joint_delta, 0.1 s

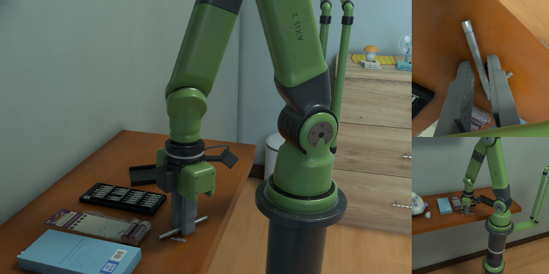R joints -36 13 147 -2 21 -25, 186 138 -3, 3 4 -100, -80 60 0, 18. Camera -24 702 431, 26 -88 -39, -96 -28 -1

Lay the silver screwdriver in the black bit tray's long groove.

R500500500500500500483
